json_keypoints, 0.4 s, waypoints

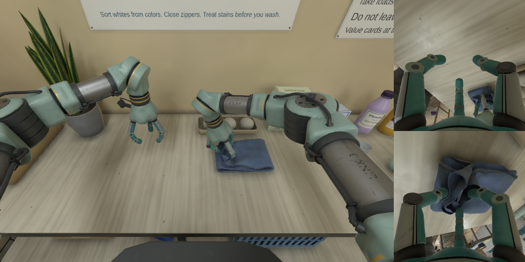R 583 -118 921, 1 -38 -93, -13 -92 37, 45, tips 0 -33 145, 24 13 144, -28 16 144. L 581 174 999, 0 0 -100, 100 9 0, 60, tips 0 38 147, 33 -19 147, -33 -19 147. Base. Head 0 42. Camera 112 1 1449, 74 0 -67, 0 -100 0
{"right": {"points": [582.7, -72.4, 1031.9, 587.7, -87.9, 908.6, 579.0, -147.8, 933.1], "thumb": [0.0, -32.6, 144.6], "index": [23.6, 13.5, 143.7], "middle": [-27.7, 16.2, 144.2]}, "left": {"points": [580.6, 174.5, 1118.8, 620.6, 177.9, 998.9, 541.0, 171.1, 998.7], "thumb": [0.0, 37.6, 146.7], "index": [32.9, -19.0, 146.7], "middle": [-33.0, -19.2, 146.6]}, "base": [0.0, 0.0, 0.000], "head": [0.001, 0.732]}

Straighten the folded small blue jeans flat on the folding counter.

{"right": {"points": [583.0, -67.7, 1038.4, 587.0, -68.8, 915.3, 579.6, -122.9, 928.3], "thumb": [0.0, -28.0, 144.9], "index": [19.8, 11.3, 144.6], "middle": [-23.7, 13.9, 145.4]}, "left": {"points": [580.6, 174.3, 1118.7, 620.7, 177.9, 998.8, 541.1, 171.0, 998.6], "thumb": [0.0, 37.3, 146.7], "index": [32.7, -18.5, 146.7], "middle": [-32.7, -19.0, 146.6]}, "base": [0.0, 0.1, 0.000]}
